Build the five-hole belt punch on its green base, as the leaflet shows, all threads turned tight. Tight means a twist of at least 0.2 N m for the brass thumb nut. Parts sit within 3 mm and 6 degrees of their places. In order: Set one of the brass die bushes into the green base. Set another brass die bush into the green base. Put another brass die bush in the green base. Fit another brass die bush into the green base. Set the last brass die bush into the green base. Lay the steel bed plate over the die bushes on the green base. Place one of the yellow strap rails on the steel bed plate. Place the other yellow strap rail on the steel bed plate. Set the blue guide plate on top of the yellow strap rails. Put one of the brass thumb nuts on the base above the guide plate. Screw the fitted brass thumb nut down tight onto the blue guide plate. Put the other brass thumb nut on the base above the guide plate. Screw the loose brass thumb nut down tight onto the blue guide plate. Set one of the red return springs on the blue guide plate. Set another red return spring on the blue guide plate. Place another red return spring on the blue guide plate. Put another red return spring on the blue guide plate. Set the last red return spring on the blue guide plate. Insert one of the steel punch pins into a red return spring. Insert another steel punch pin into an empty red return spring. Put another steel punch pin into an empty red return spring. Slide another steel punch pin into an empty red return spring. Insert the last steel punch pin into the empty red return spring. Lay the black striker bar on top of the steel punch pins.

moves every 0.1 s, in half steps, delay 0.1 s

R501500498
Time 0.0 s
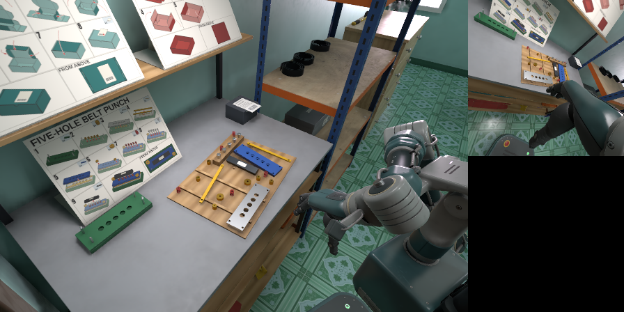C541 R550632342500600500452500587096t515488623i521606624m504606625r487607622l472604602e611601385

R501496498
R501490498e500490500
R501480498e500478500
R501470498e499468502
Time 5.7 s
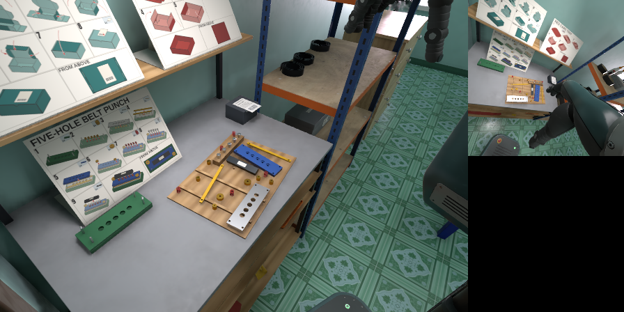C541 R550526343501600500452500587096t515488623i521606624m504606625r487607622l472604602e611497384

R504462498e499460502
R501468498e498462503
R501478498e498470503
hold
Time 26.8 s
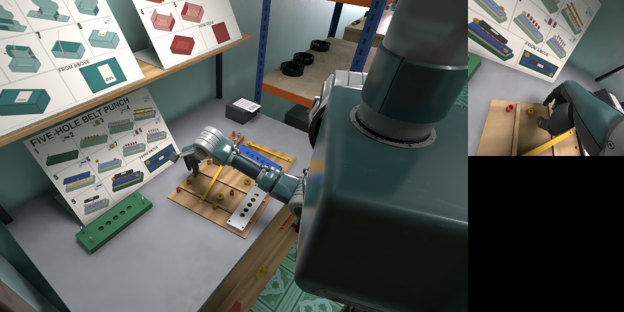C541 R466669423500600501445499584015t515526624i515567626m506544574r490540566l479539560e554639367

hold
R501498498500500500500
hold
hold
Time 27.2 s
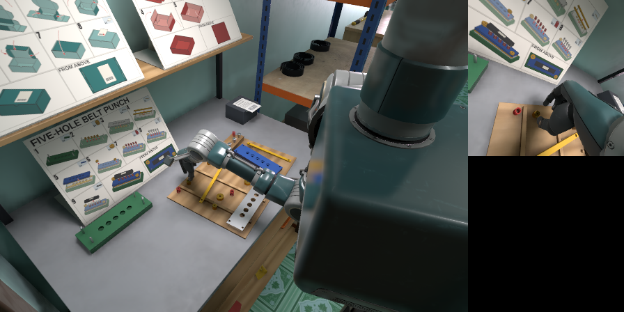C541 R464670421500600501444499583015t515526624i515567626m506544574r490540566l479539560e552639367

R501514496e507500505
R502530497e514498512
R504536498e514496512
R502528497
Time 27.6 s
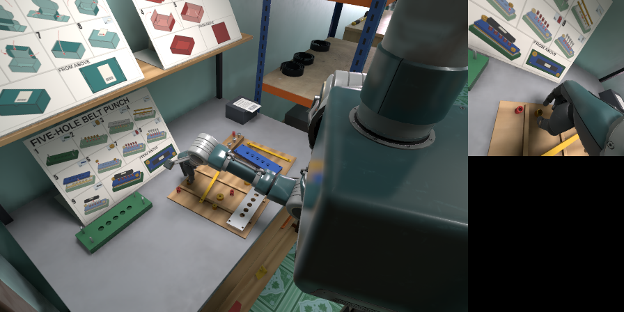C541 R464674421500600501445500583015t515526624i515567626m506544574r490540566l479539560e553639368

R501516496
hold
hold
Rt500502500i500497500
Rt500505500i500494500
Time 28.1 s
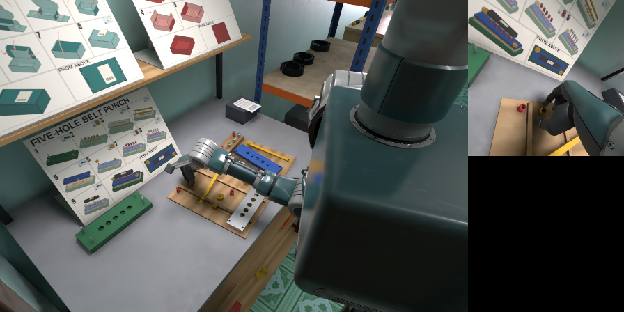C541 R464678421500600500445500583015t515526624i515567626m506544574r490540566l479539560e554638368

Ri500494500
Rt500504500i500494500
Rt500504500i501494500
Ri501494500
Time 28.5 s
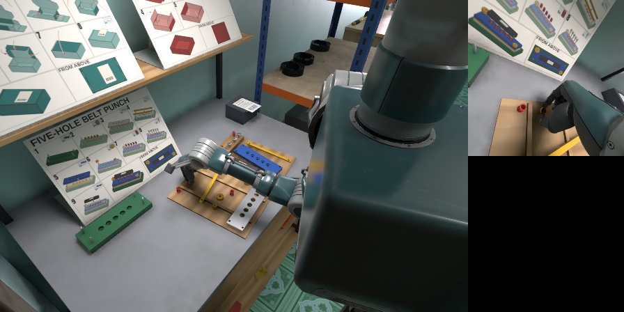C541 R464677421500600500445500583006t515531624i515561626m506544574r490540566l479539560e554639368

Rt500502499i501495498
Rt501509497i502489496m500500498r500500498l500500498
Rt502517494i503484493m500500497r500500497
Rt502519493i503483493m500500497r500500497l501500497
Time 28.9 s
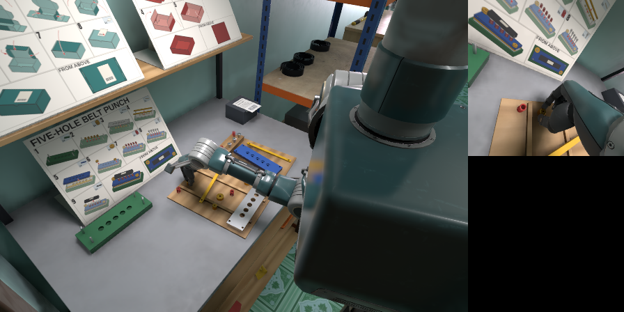C541 R464677421500600500445500583004t515531624i516558625m506544573r490540565l479539559e554639368

Rt502519494i502483493m500500497r500500497
Rt502518494m500500497r500500497l501501497
Rm500500497r500500497
Rm500500497r500500497l500500498
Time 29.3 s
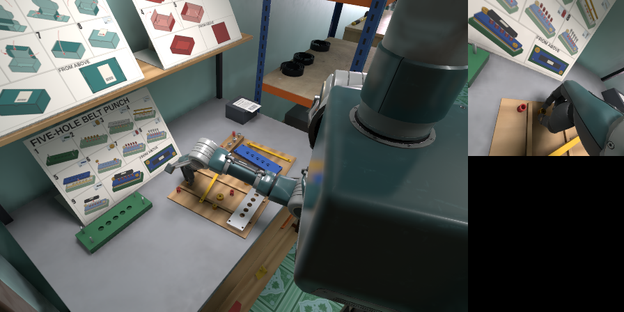C541 R464677421500600500445500583003t515532624i516557625m507544569r490540562l479540556e554639368

Rm500500497r500501497l500500498
R501496498
R501470498m500500497r500501498l500501498
R500438497
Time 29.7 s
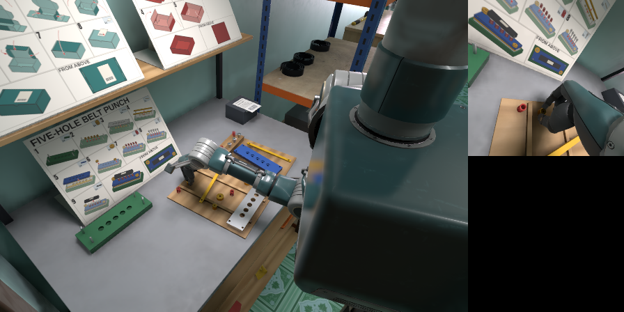C541 R464677421500600500445500583004t515532624i516557625m507544566r490541558l479540553e554639368

R484422484499498502500
R465426466499494502500m500501498r499501499l500501499
R440450446498490503500
R424480430497486505500e458496515
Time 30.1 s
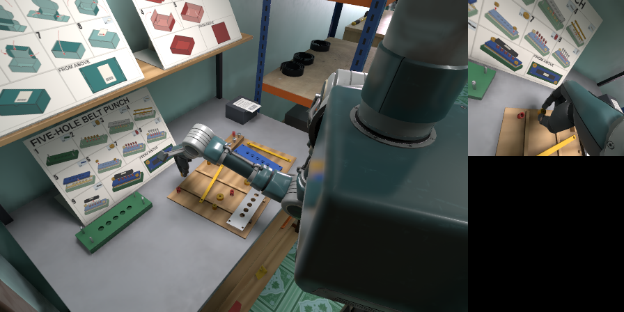C541 R460664418499600500443499582004t515532624i516557625m507545563r490541557l478541552e550638369

R417496423495486507500r500501499e458494515
R418500426495486507500e455492512
R416498424495484507500e450490512
R416498424495484507500e448486515
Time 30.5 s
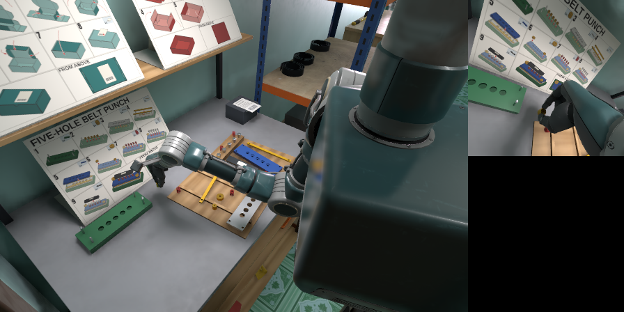C541 R441661401495600496434499576004t515532624i516557625m507545562r490542556l478542551e540637371

R416498424495486507500e445484513
R417498423495486507500e442482510
R417498423494486508500e439480511
R416500424494486508500e436474514
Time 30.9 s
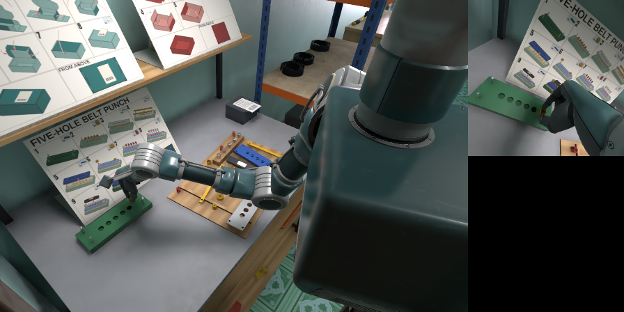C541 R423661385492599492427499568004t515532624i516557625m507545562r490543556l478542551e528634373

R420512429495486507500e438472513
R427526434495486507500e443468516
R452542454497490505500e461476517
R480550479e483488507
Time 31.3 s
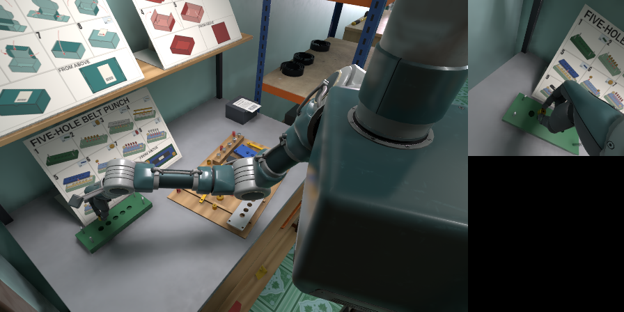C541 R407666371488599488421498561004t515532624i516557625m507545562r490543556l478542551e515628376

R497538493
hold
hold
hold
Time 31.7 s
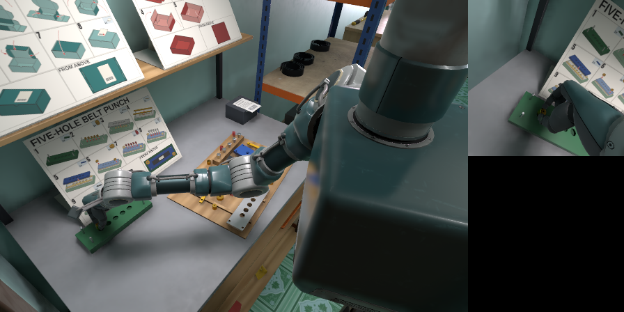C541 R405672369488599488420498560004t515532624i516557625m507545562r490543556l478542551e513627376

R503500500
R504502501500502500500
R504504501
R503504500
R501504498
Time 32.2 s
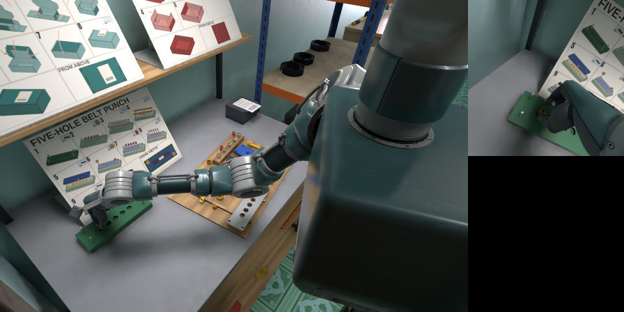C541 R406672370488598488421498561004t515532624i516557625m507545562r490543556l478542551e514627376

R501504498
R501504498
hold
R501502498501500498500
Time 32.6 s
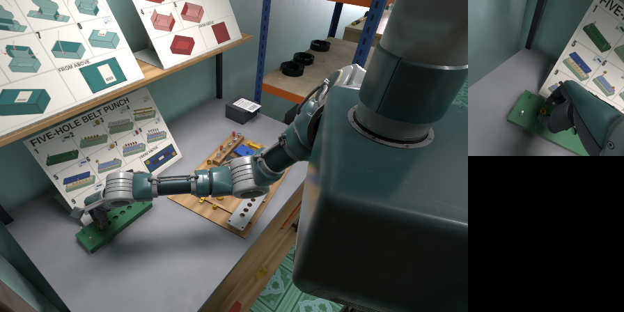C541 R406674370488598488421498561004t515532624i516557625m507545562r490543556l478542551e514627376

R502502497504500498500
R501500496509500494500
R499500494511500491500
R498500496512500489500
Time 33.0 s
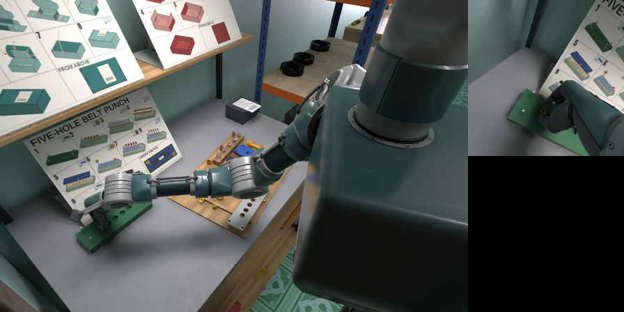C541 R406674370489599489421498561004t515532624i516557625m507545562r490543556l478542551e513627375

R499500494514500490500
hold
hold
hold
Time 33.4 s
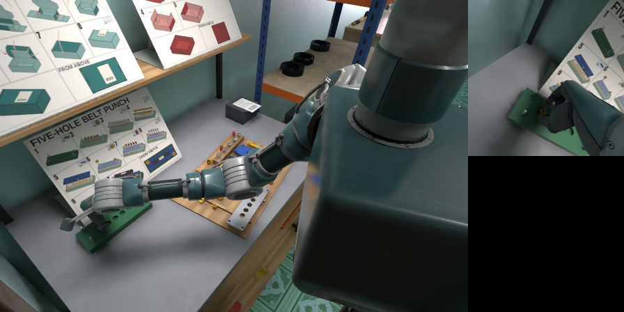C541 R405675370496600499420498561004t515532624i516557625m507545562r490543556l478542551e509626373

hold
Rt502514496i502487496
Rt501505499i501496499
Rt500499500i500500499
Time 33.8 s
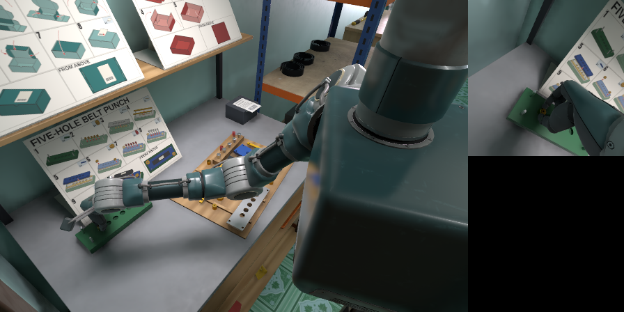C541 R406675370496600499420498561004t516532624i516558625m507545562r490543556l478542551e509626373

Rt500498500i500501500
Rt500498500i500501500
Rt500498500i500502500
Rt500497500i500503500
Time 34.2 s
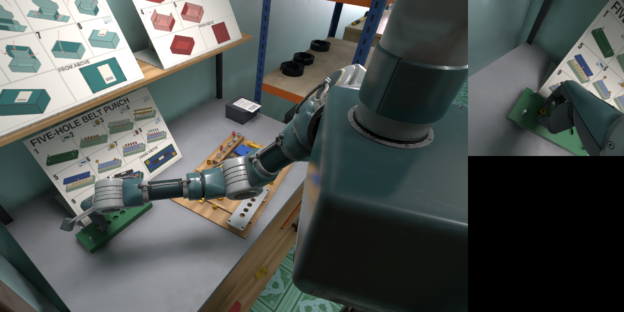C541 R406675370496600499420498561008t516530624i516560626m507545562r490543556l478542551e509626373

Ri499505500m500500502r500498502l500499501
Rt499499500m500497505r500498506l501498505
Ri499503500m500499505r500500505l500499504
Rm500499507r500500503l501498504
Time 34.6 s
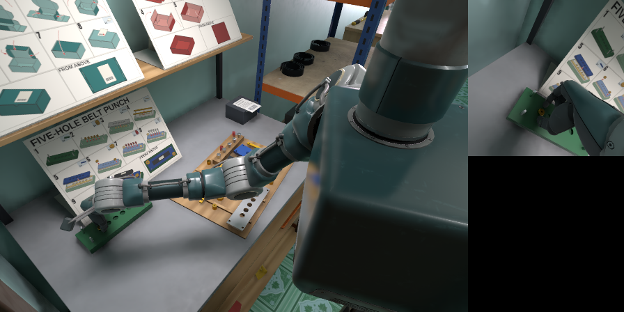C541 R406675370496600499420498561012t515527624i515564626m507544565r490541558l478541553e509626373

Rr500500502l501498503
Rm499500505r500500502l501499503
Rr500500502
Rm500500502r500500502
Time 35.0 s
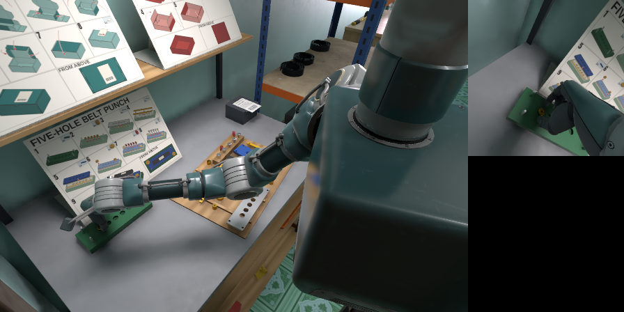C541 R406675370496600499420498561012t515528624i515566626m507543572r490541563l479538558e509626373

R501494498t500498500i500502500m500500502r500500502l500500501
R503468500
R508442506r500500501
R533442530501502498500r500499501
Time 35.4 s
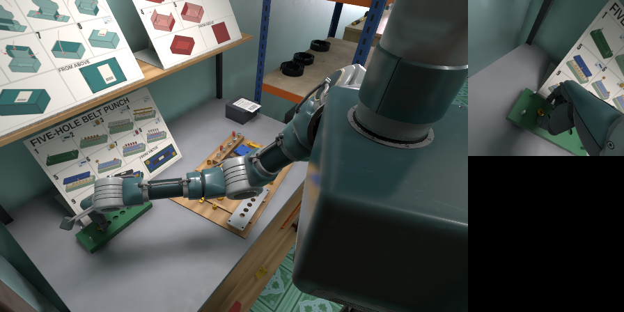C541 R406672370496600499420498561014t515526624i515568626m506543574r490541565l479539559e509626374

R558460557501504498500
R575482574501506498500e564506559
R579494579
R579500579500504497500
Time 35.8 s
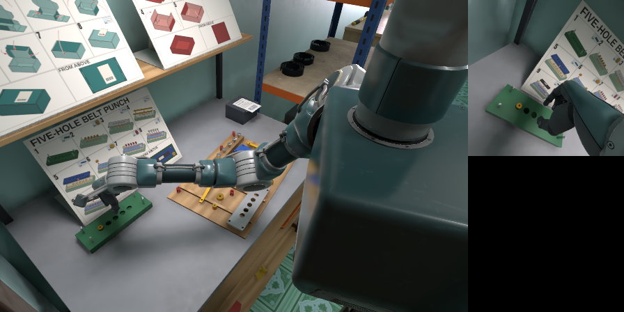C541 R416663380497600499422498563015t515526624i515568626m506543574r490540566l479539559e518626383

R577498578500506497500
R578498577501506498500
R578500577501506498500
R579500579e577476551
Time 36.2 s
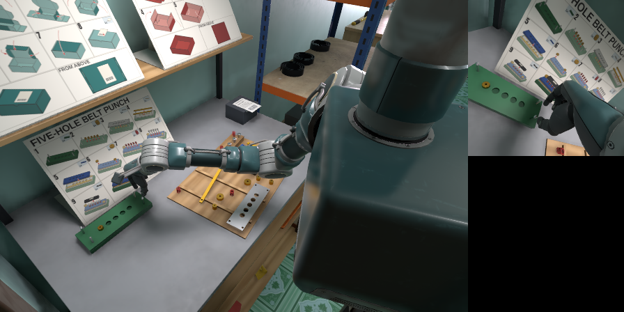C541 R432663397498600499424499565015t515526624i515568626m506543574r490540566l479539559e534626394

R579498579501504498500e577470551
R579498579501506498500e577468547
R577498578500506500500
R579498579500506500500
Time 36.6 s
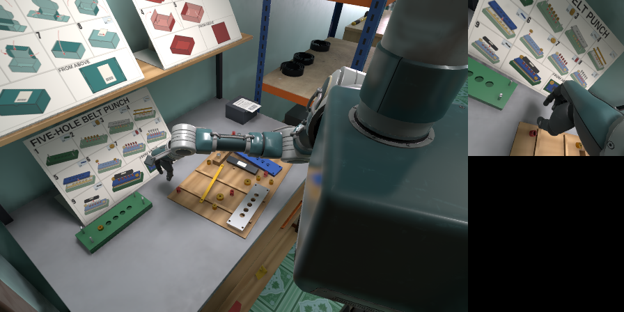C541 R449663415499600500427499568015t515526624i515568626m506543574r490540566l479539559e551620404

R579498579501506498500
R579500579500506497500
R577500578500504497500
R578504577501504498500
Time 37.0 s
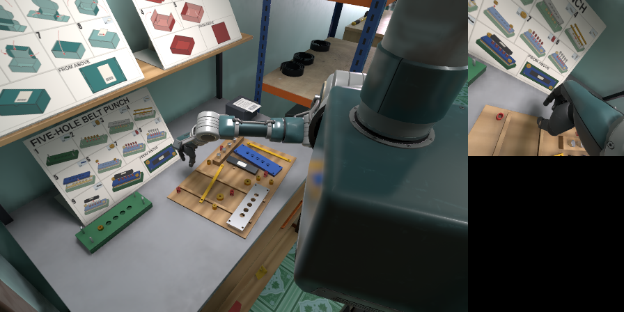C541 R465663432500600499429500571015t515526624i515568626m506543574r490540566l479539559e566612411

R572512572501504498500
R551530550501504498500e530476506
R526542526
R511532505
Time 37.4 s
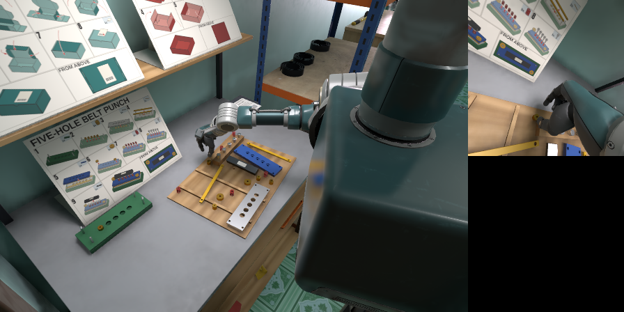C541 R479666447501600499431501573015t515526624i515568626m506543574r490540566l479539559e576603414

R504512498
hold
hold
R501516498
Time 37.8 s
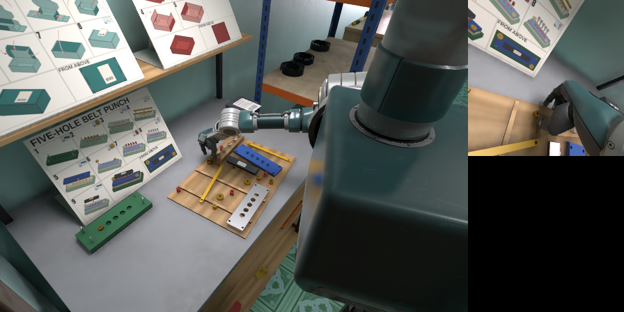C541 R480671448501600500432501573015t515526624i515568626m506543574r490540566l479539559e577604413

R501532498
R501536498
R501526496
R502514497
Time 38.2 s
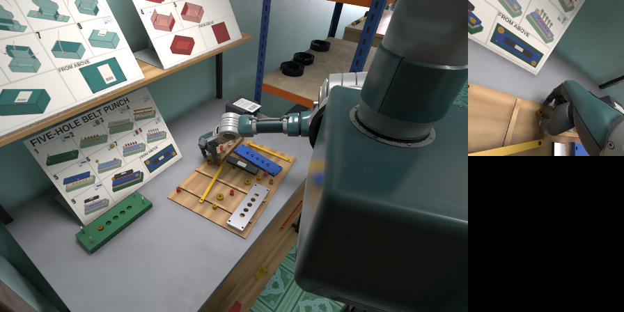C541 R480676448501600500432501573015t515526624i515568626m506543574r490540566l479539559e576607412

hold
hold
Rt500502500i500496499
Rt500504500i500494500
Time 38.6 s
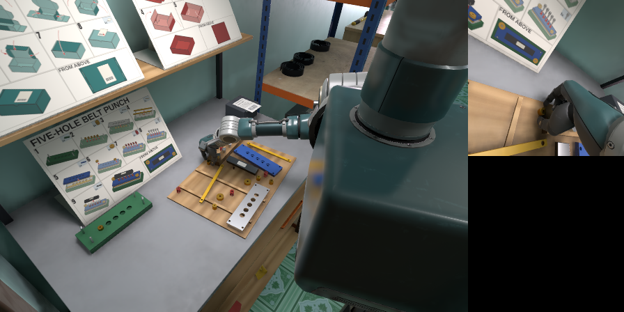C541 R480678448501600500432501573015t515526624i515568626m506543574r490540566l479539559e575608411

Rt500504500
Rt500504500i500495500
Rt500503500i501494500
Rt500503500i501494500
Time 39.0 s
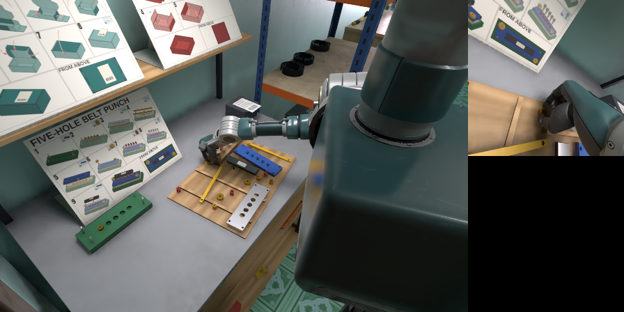C541 R480678448501600500432501573007t515531624i515561626m506543574r490540566l479539559e575608411

Rt500504500i501494500
Rt501506499i501494498m500500499
Rt501513496i502487495m500500497r500500497l500501498
Rt502518493i503482492l501500497
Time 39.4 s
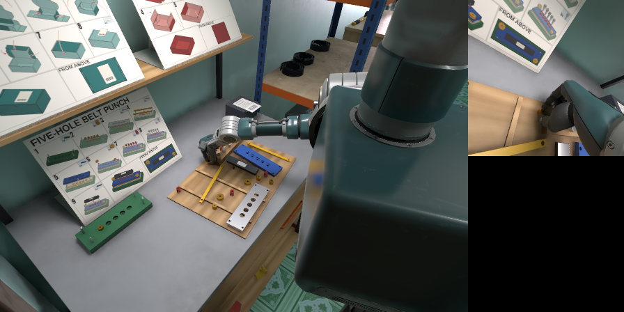C541 R480678448501600500432501573004t515531625i516558626m506543574r490540566l479539559e575608411

Rm500500497r500500497l501501497
Rt502519494i503481493m500500497r500500497l501501497
Ri503482493m500500497r500500497
Rm500500497r500500497l500500498
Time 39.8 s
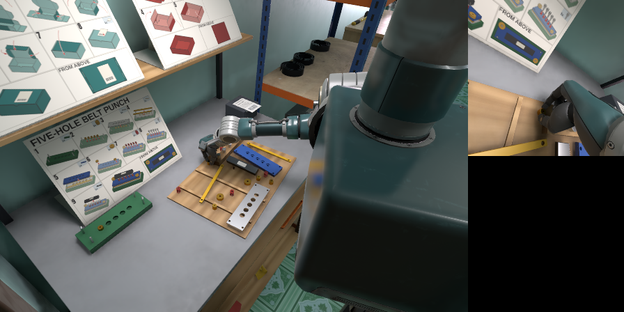C541 R480678448501600500432501573003t515532624i516557626m506544570r490540562l479540555e575608411

Rm500500497r500500497l500500498
R501494498
R501466498m500500497r500501498l500501498
R498436496
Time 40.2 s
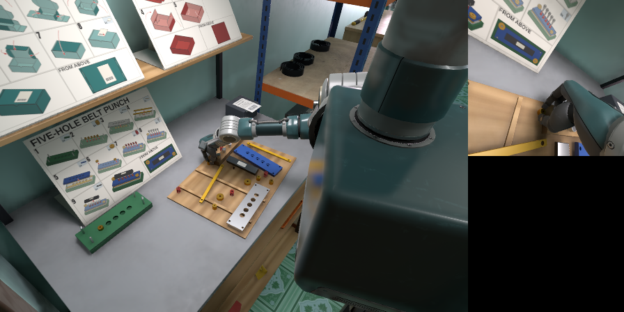C541 R480677448501600500432501573003t515532624i516557626m506544567r490540558l479540553e575608411

R484422481m500500497
R466426462499498502500m500501498r500501499l500501499
R445452439498496503500
R429482424497494505500
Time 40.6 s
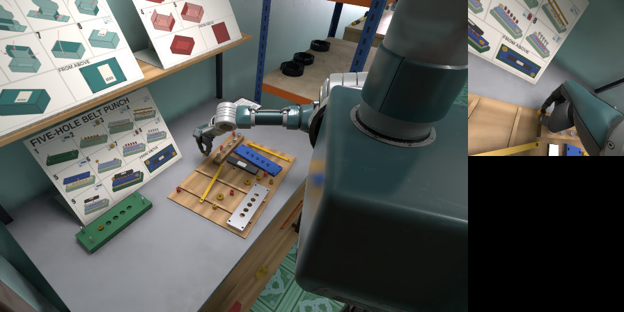C541 R475662443500600500431500572003t515532624i516557626m506544564r490541557l478541551e575604414

R422498416497494505500m500500499r499501499
R421500418497494505500
R422500416497494505500e432540475
R424498417497494505500
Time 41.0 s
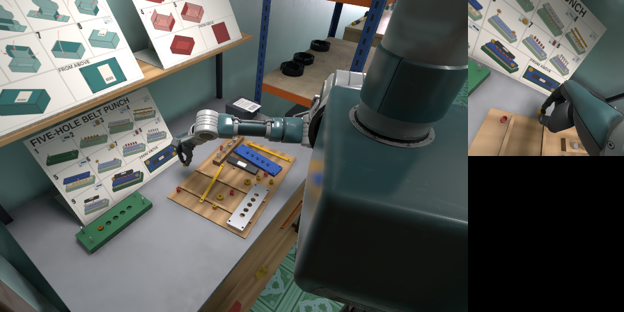C541 R459662426497600497428500569004t515532624i516557626m506545563r490542556l478542551e564613410

R424498417497494505500
R424500417495496504500
R422500416495496504500
R422498416497494505500
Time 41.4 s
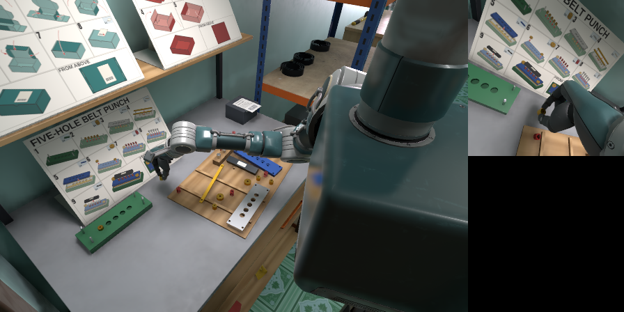C541 R442662409494600494426500567004t515532624i516557626m506545563r490542556l478542551e548621403

R424498417498494506500
R425498418497494505500
R424498417495494507500
R424500417495494507500e428504457
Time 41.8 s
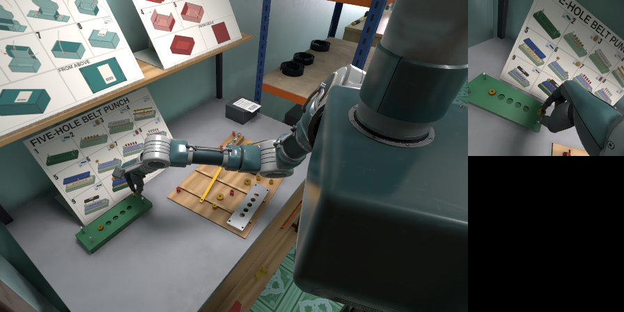C541 R426662391491599491423499564004t515532624i516557626m506545563r490542556l478542551e533626393

R426514421497496505500
R434528430498496503500
R458544451498496503500
R483550479
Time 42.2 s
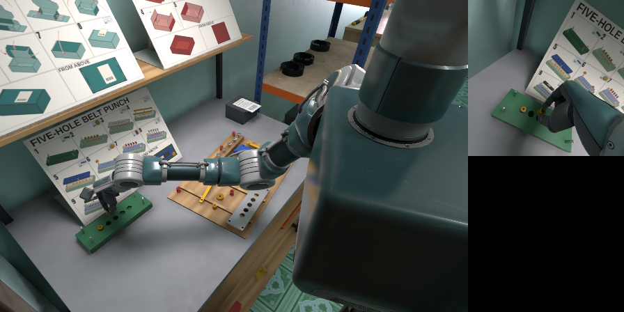C541 R411666376489599488421499561004t515532624i516557626m506545563r490542556l478542551e519627383

R499536494
hold
hold
R501498498t503519493r500501500
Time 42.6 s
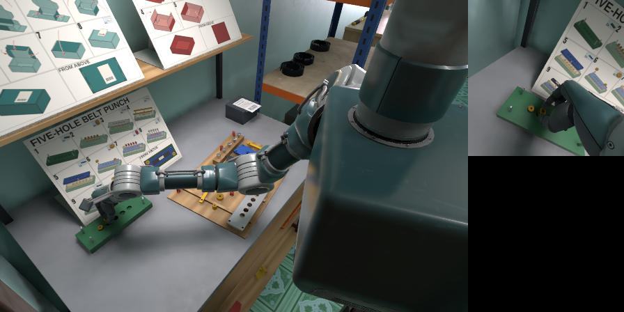C541 R409672375488598487421498561004t515532624i516557626m506545563r490542556l478542551e517628379

hold
R503502500
R503504500
R503504500
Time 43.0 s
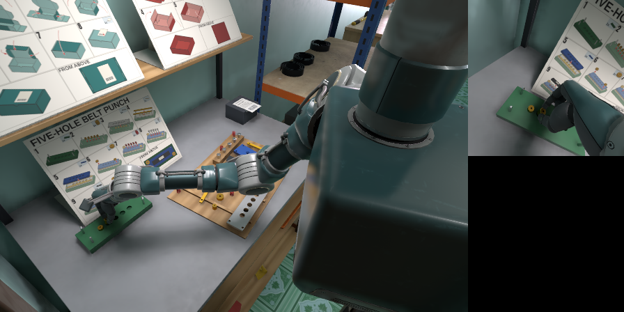C541 R410673375488598487421498561003t515533624i516557626m506545563r490543556l478542551e517628379

R501504498
R501504498
hold
R503502500503500500500
